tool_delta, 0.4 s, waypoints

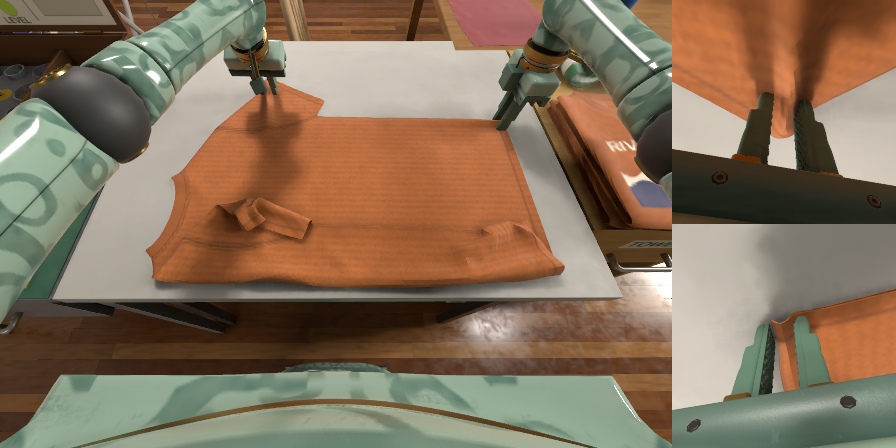R 360 425 470, -1 100 -7, -2 -7 -100, 18. L -159 422 572, -1 94 35, -100 -1 1, 19. Base. Head 0 63. Camera 1199, 0 89 46, 100 0 0

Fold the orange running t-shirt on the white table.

R500502504500500500493 L501497504500500500494 B500500500
